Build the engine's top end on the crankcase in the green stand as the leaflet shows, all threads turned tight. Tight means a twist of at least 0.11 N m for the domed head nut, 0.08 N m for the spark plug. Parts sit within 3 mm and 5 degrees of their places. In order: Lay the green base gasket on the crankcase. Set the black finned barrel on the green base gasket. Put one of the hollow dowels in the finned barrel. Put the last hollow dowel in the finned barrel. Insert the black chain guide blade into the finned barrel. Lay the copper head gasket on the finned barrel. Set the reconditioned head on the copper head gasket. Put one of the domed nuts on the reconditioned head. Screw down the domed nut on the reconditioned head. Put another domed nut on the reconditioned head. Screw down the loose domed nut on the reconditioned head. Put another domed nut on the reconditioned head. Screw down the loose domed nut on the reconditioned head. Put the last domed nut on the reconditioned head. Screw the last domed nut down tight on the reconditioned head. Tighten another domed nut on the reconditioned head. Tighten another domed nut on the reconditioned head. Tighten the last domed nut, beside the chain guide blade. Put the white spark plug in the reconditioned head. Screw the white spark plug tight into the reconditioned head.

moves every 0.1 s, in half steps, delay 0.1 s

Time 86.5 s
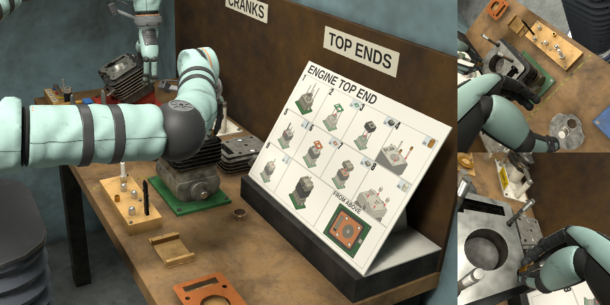C526 R493629545499600500539500592004t513531605i520549605m505547605e481587449 L450610590479590538461456581048t513491605i520430605m505430605e380556593

R498506496
hold
Rt501507498
Rt501508498i499495498m500498499
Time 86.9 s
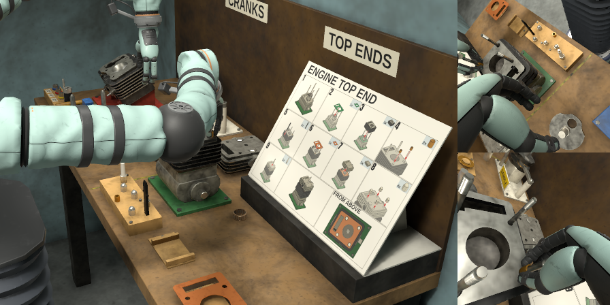C526 R493630545499600500539500592004t513532604i520549605m505548605e481587449 L450610590479590538461456581048t513491605i520430605m505430605e380556593

Ri499494498
R499500497
R499496497501500498500t501508497
R499490497
R497490498
R494494498
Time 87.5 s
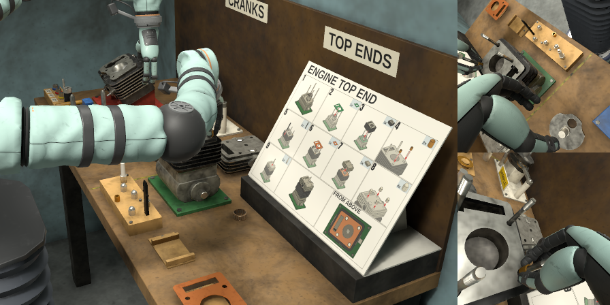C526 R493629545500600500539500592004t513531604i521549605m506548605e481587449 L450610590478590538461456581048t513491605i520430605m505430605e380556593

R494498498
R497502498
R499504497
R499504497
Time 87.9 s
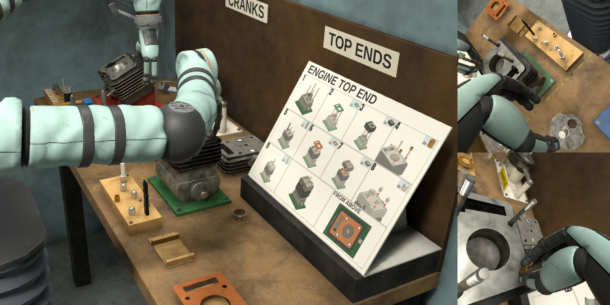C526 R493629545500600500539500592004t513532604i521548605m506548605e481587449 L450610590478590538461456581048t513491605i520430605m505430605e380556593

hold
hold
hold
R497496498498500499500
R497490498
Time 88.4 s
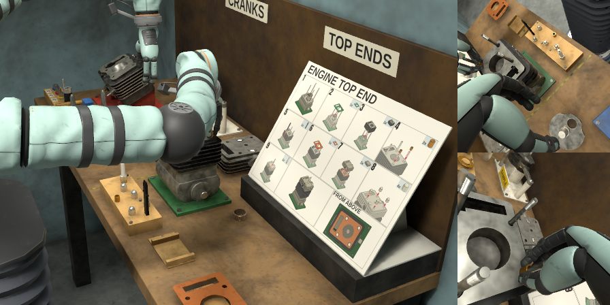C526 R493630545500600500539500592004t513532604i521548605m506548605e481587449 L450610590478590538461456581048t513491605i520430605m505430605e380556593

R498490499
R500494500
R498498499
R498502499
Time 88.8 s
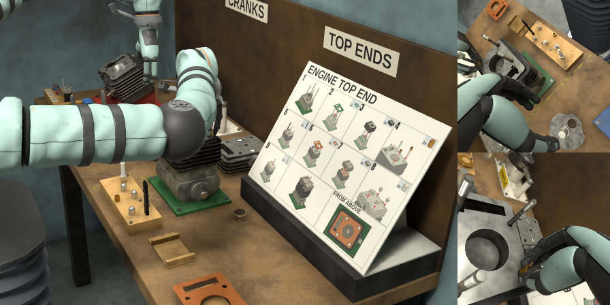C526 R493629545500600500539500592004t512531604i520548605m506548605e481587450 L450610590478590538461456581048t513491605i520430605m505430605e380556593

R499504497t503509497
R499504497
hold
hold
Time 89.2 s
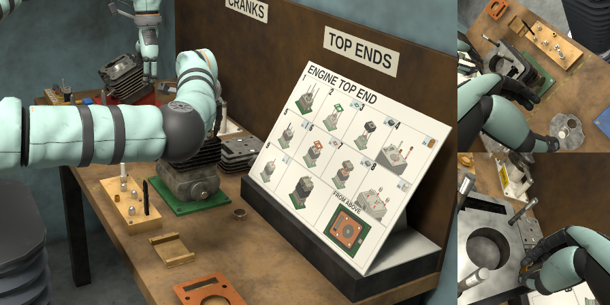C526 R493630545501600500539500592004t513531604i520548605m506548605e481587449 L450610590479590538461456581048t513491605i520430605m505430605e380556593

R499498497
hold
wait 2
R499496497
hold
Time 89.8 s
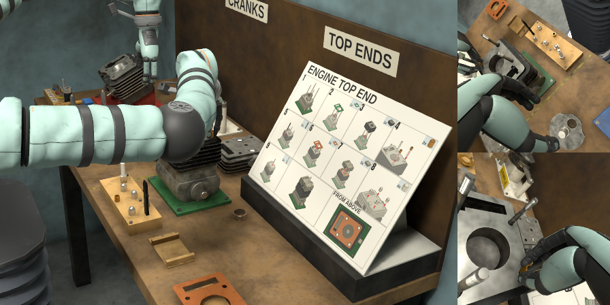C526 R493630545501600500539500592004t513531604i521548605m506548605e481587449 L450610590478590538461456581048t513491605i520430605m505430605e380556593

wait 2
Rt501506499i499496499
Rt500502500i500499500m500499500
Rt500499500i500501500m500501500
Ri500501500m500502500
Rt500498500i500502500m500503500
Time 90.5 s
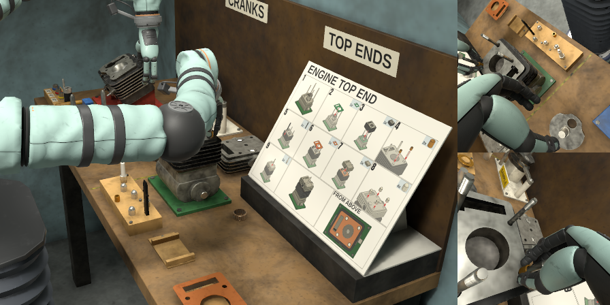C526 R493629545501600500539500592007t513530605i521550605m506548605e481587449 L450610590478590538461456581048t513491605i520430605m505430605e380556593

Rt500498500i500503500m500503500
Rt500496500i500504500m500504500
Rt500496500i500502500
hold
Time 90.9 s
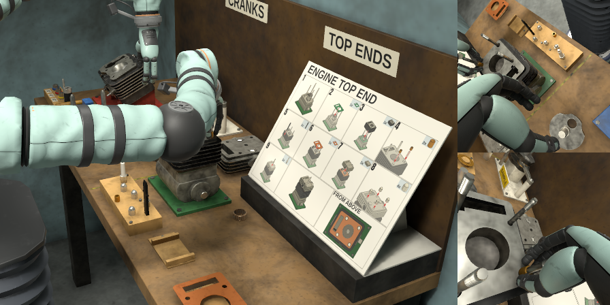C526 R493629545500600500539500592013t513527605i521553605m506552605e481587449 L450610590478590538461456581048t513491605i520430605m505430605e380556593

hold
R498494496
R498478496t501500500
R497460498t500499500i500501500
R497440498m500501500
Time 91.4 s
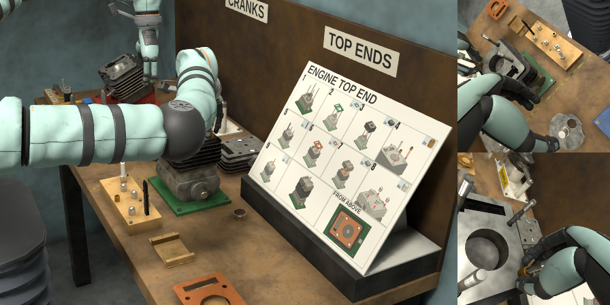C526 R493628545501600500539500592016t513525605i521553605m506553605e481586449 L450610590478590538461456581048t513491605i520430605m505430605e380556593

R499430497i499501500
R499440497
R499460497
R499478497
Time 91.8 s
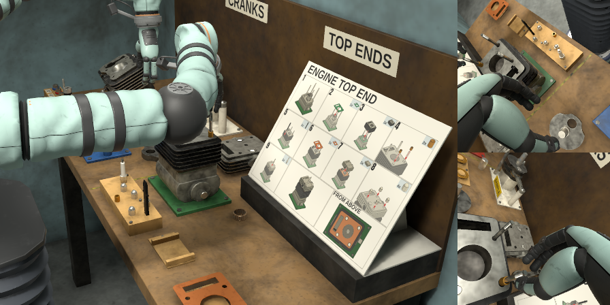C526 R493615545501600500539500592017t513524605i520554605m506554605e482579450 L450610590479590538461456581048t513491605i520430605m505430605e380555593

hold
hold
hold
R498500496500494500500
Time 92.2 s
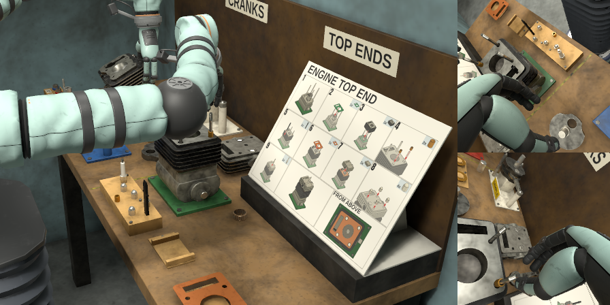C526 R493613545501600500539500592017t513524605i520554605m506554605e482578450 L450610590478590538461456581048t513491605i520430605m505430605e380556593

R499502494500486500500
R499506494500478500500
R500508496502470501500
R500510496502468501500
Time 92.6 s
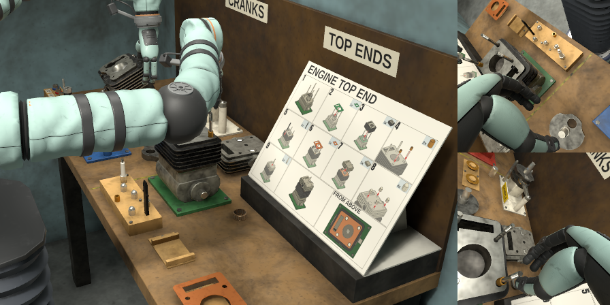C526 R493614545500600500526500596017t513524605i520554605m506554605e482580450 L450610590479590538461456581048t513491605i520430605m505430605e380556593

R499512494500470500500
R498516496500478500500
R498526496500486500500
R498536496
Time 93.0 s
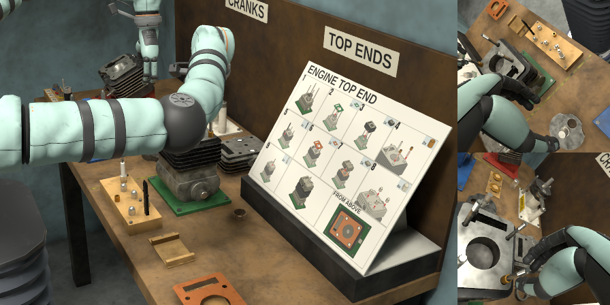C526 R493618545500600500507500600017t513524605i520554605m506554605e481584450 L450610590478590538461456581048t513491605i520430605m505430605e380556593

R498542496500498500500
R499538497
R499530497
R499518494
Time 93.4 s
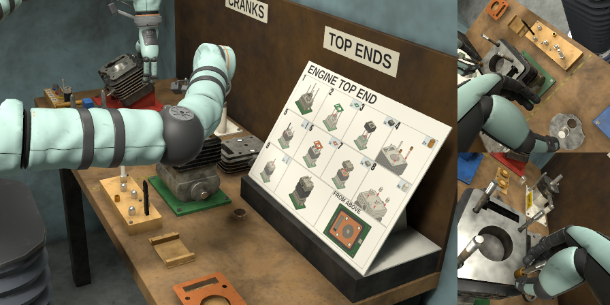C526 R493627545500600500505500600017t513524605i520554605m506554605e481589450 L450610590478590538461456581048t513491605i520430605m505430605e380556593

R497508493
R498502492
hold
R499498494
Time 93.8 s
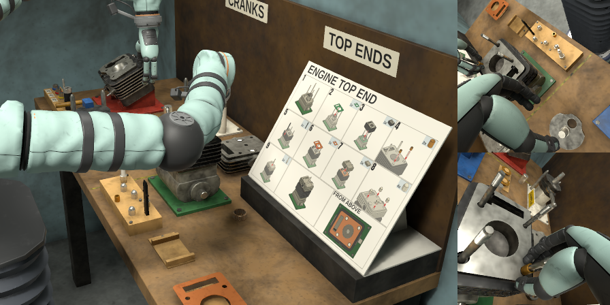C526 R493630544500600500505500600018t513524605i520555605m506554605e481591449 L450610590479590538461456581048t513491605i520430605m505430605e380555593

R499498494
R499498494
hold
R498498499
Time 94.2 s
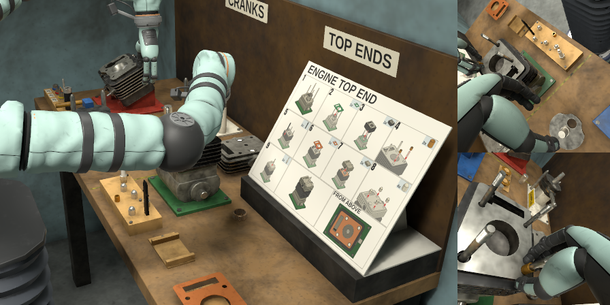C526 R493630544500600500505500600018t513524605i520555605m506555605e481591448 L450610590478590538461456581048t513491605i520430605m505430605e380556593

R499498502
R499498502
hold
hold
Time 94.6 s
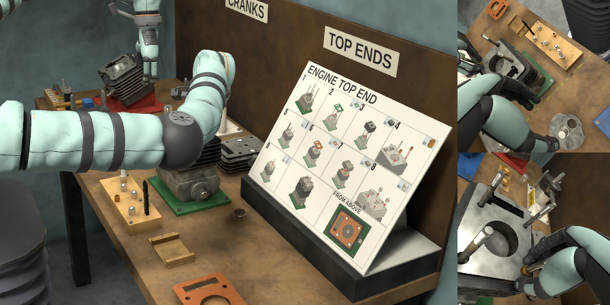C526 R493630544500600500505500600017t513524605i520553605m506555605e480591449 L450610590478590538461456581048t513491605i520430605m505430605e380556593

hold
R499474497
R498446496
R496420495
R486408491500498500500t500498500i500502500m500502500
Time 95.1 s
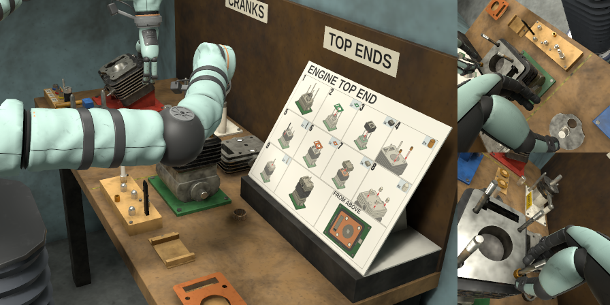C526 R493624544500600500505500600017t513524605i520554605m506555605e481588449 L450610590478590538461456581048t513491605i520430605m505430605e380556593

R452430482500490500500
R418466472500482500500
R404492465502478501500
R400508463501476503500
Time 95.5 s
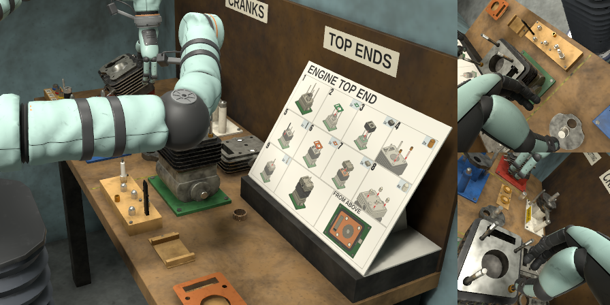C526 R483610541501600500498500600021t513523605i520556605m506556605e483581446 L450610590478590538461456581048t513491605i520430605m505430605e380556593

R405532466499474502500
R415556470499474502500
R423570475499476502500
R430578477499476502500
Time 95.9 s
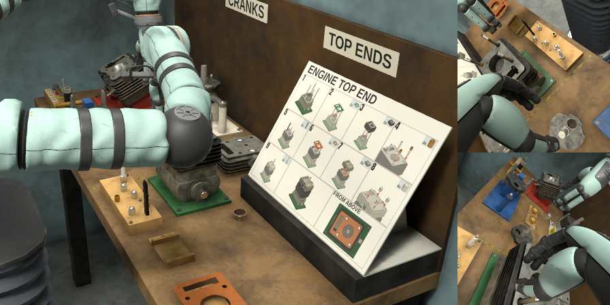C526 R463617534501600500479500598021t513522605i520556605m506556605e484587442 L450610590478590538461456581048t513491605i520430605m505430605e380556593

R432580476499476502500
R433580474500478500500
R438580478502480501500
R448576481502482501500
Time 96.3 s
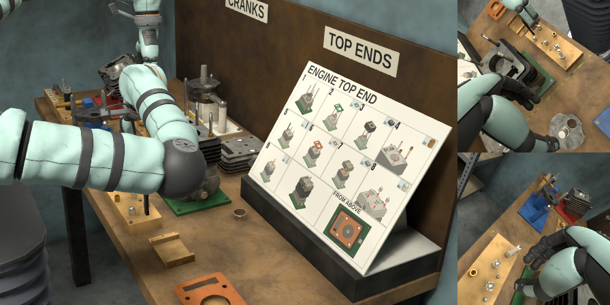C526 R448636530500600500462500593021t513522605i520556605m506556605e481600440 L450610590478590538461456581048t513491605i520430605m505430605e380556593

R470564488500488500500
R490550494
R497526498
hold
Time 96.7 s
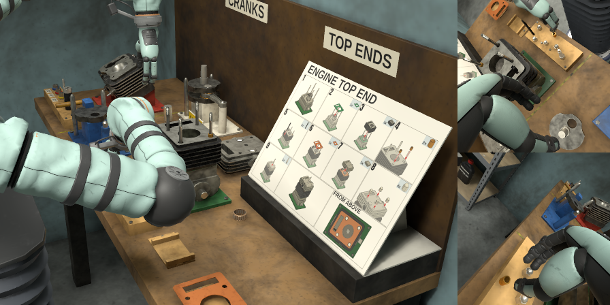C526 R441651527500600500454500589021t513522605i520556605m506556605e477610439 L450610590479590538461456581048t513491605i520430605m505430605e380556593

hold
hold
R500518496
R502540497
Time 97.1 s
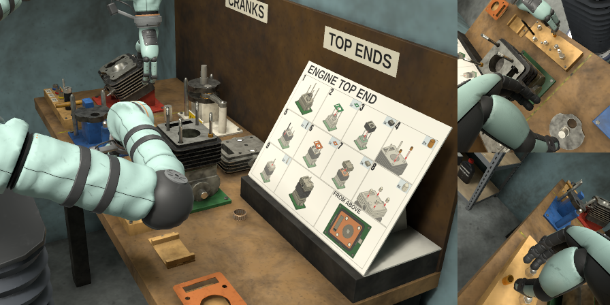C526 R441652527500600500454500589021t513522605i520556605m506556605e477611439 L450610590479590538461456581048t513491605i520430605m505430605e380556593

R502542497
R499534497
R498518496500500500500
R499504497
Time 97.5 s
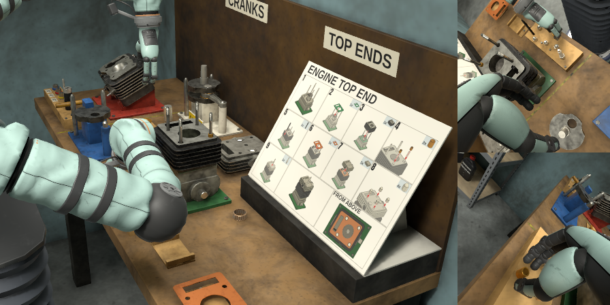C526 R441661527500600500454500589021t513522605i520556605m506556605e475616438 L450610590478590538461456581048t513491605i520430605m505430605e380556593

hold
Rt500504500i500498500m500498500
Rt500506500i500495500m500495500
hold
Rt500505500i500495500m500495500
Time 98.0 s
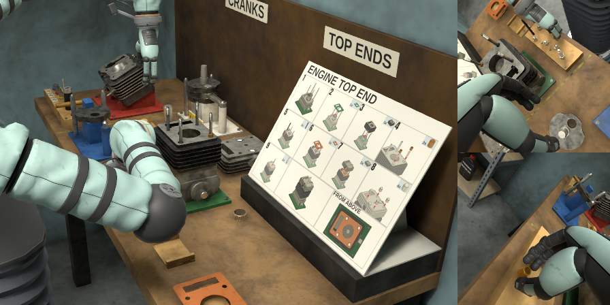C526 R441662527500600500454500589017t513525605i520554605m506555605e474617438 L450610590478590538461456581048t513491605i520430605m505430605e380556593

Rt500505500i500495500m500495500
Ri500495500m500495500
Rt500503498i500498499m500499499
Rt500508497i499498498m500498498
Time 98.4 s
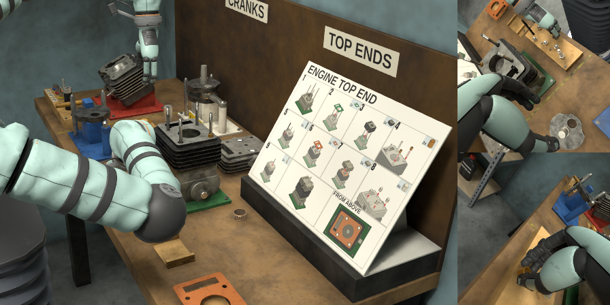C526 R441661527500600500454500589007t513530605i520549606m506549605e474617438 L450610590478590538461456581048t513491605i520430605m505430605e380556593

Rt501510496i499497498
Rm499497499
Rt501507498i499495499
hold
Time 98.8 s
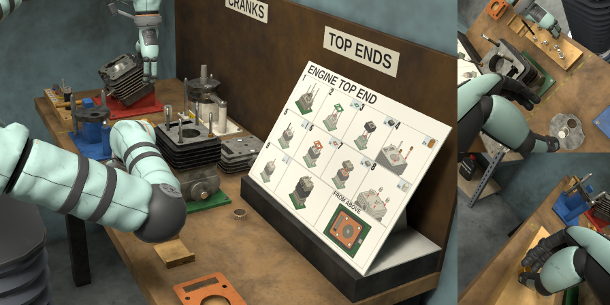C526 R441661527500600500454500589005t513532604i520549605m506549605e474617438 L450610590478590538461456581048t513491605i520430605m505430605e380556593

hold
R499472497
R506446499
R522426502
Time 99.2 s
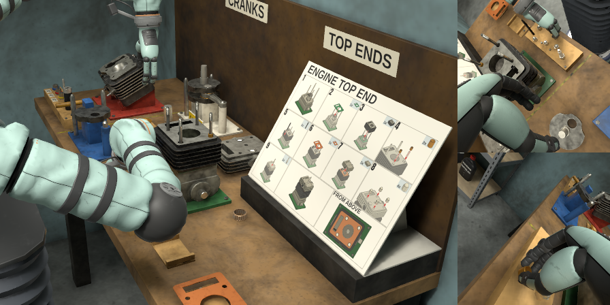C526 R441659527500600500454500589005t513532604i520549605m505548605e475615438 L450610590478590538461456581048t513491605i520430605m505430605e380556593

R540412508
R547408511
R553408510
R555406511
